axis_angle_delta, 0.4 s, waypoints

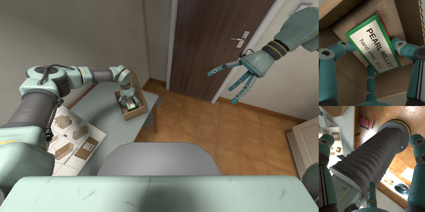R 419 -274 362, -10 54 -84, -58 -72 -39, 142, tips 0 -82 147, 71 41 147, -71 41 147. L 568 197 73, -1 1 -100, -47 89 1, 67, tips 0 47 146, 32 -22 146, -33 -22 146. Base. Head 0 54. Camera 101 -2 668, 59 0 -81, 0 -100 0

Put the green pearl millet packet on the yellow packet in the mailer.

right position: -0.1 0.1 0.1; rotation: -0.47 -0.82 0.33 0.1; thumb: 0.0 0.0 0.0; index: 0.0 0.0 0.0; middle: 0.0 0.0 0.0
left position: 0.0 0.0 -0.8; rotation: -0.62 -0.76 -0.18 0.7; gripper: 6.7; thumb: 0.0 0.1 0.0; index: 0.1 0.0 0.0; middle: -0.1 0.0 0.0
base: 0.0 0.0 0.0
head: -0.2 -0.1
